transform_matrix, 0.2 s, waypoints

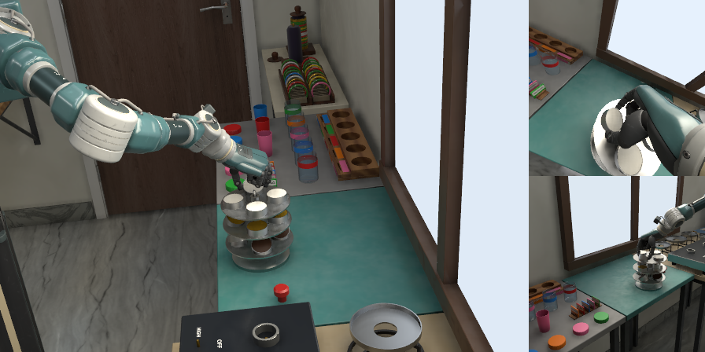R 534 -219 976, 8 30 -95, 96 -27 0, 28, tips 15 16 124, 15 75 125, 6 44 63, -10 41 57, -22 41 52. Base. Camera 125 -1631 1745, 26 85 -46, 94 -34 -9
matrix: 0.257 0.963 0.081 0.534 0.915 -0.269 0.300 -0.219 0.310 -0.003 -0.951 0.976; gripper: 0.028; thumb: 0.015 0.016 0.124; index: 0.015 0.075 0.125; middle: 0.006 0.044 0.063; ring: -0.010 0.041 0.057; little: -0.022 0.041 0.052
base: 0.000 0.000 0.000

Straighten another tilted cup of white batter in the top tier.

matrix: 0.266 0.963 0.051 0.535 0.942 -0.271 0.197 -0.217 0.204 -0.004 -0.979 0.988; gripper: 0.013; thumb: 0.016 0.029 0.122; index: 0.016 0.063 0.123; middle: 0.006 0.045 0.063; ring: -0.010 0.042 0.056; little: -0.021 0.041 0.052
base: 0.000 0.000 -0.001
